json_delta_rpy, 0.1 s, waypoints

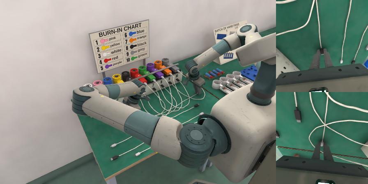R 553 -301 816, 1 -39 -92, 100 1 0, 12. L 557 277 817, 1 39 -92, -100 4 0, 16. Base. Camera -161 535 1657, 70 -35 -62, -49 -87 -5

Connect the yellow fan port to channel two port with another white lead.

{"right": {"position": {"x": -2.4, "y": 1.1, "z": 10.0}, "rotation": {"roll": 0.0, "pitch": 0.0, "yaw": 0.1}, "grip": 0.00}, "left": {"position": {"x": -1.9, "y": -0.8, "z": 10.1}, "rotation": {"roll": -0.4, "pitch": -0.2, "yaw": 0.0}, "grip": 0.00}, "base": {"forward": -0.6, "left": 0.0, "turn_left": 0.0}}
